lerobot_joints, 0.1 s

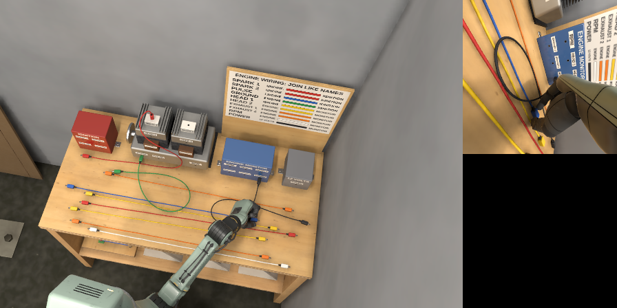R joints 23 8 103 -4 -59 -47, 625 -260 20, 14 -60 -79, 98 21 2, 10, tips 19 36 148, 21 77 150, 8 53 90, -14 49 79. Torso joints 588. Base. Camera 36 -247 1746, 43 8 -90, 30 -95 6
{"j1.pos": 22.5, "j2.pos": 8.1, "j3.pos": 102.7, "j4.pos": -3.7, "j5.pos": -59.0, "j6.pos": -47.0, "grip.pos": 8, "thumb_x.pos": 19.3, "thumb_y.pos": 36.0, "thumb_z.pos": 148.2, "index_x.pos": 20.7, "index_y.pos": 76.7, "index_z.pos": 149.7, "middle_x.pos": 8.1, "middle_y.pos": 52.7, "middle_z.pos": 89.6, "ring_x.pos": -13.5, "ring_y.pos": 48.9, "ring_z.pos": 79.4, "t1.pos": 588.0, "forward.pos": 0.0, "left.pos": 0.0, "turn_left.pos": 0.0}

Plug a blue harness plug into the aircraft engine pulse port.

{"j1.pos": 22.6, "j2.pos": 8.0, "j3.pos": 101.9, "j4.pos": -3.7, "j5.pos": -58.0, "j6.pos": -46.9, "grip.pos": 9, "thumb_x.pos": 19.5, "thumb_y.pos": 35.5, "thumb_z.pos": 148.2, "index_x.pos": 21.1, "index_y.pos": 76.5, "index_z.pos": 149.4, "middle_x.pos": 7.7, "middle_y.pos": 52.8, "middle_z.pos": 89.1, "ring_x.pos": -13.6, "ring_y.pos": 49.0, "ring_z.pos": 78.7, "t1.pos": 588.0, "forward.pos": 0.1, "left.pos": 0.0, "turn_left.pos": 0.0}
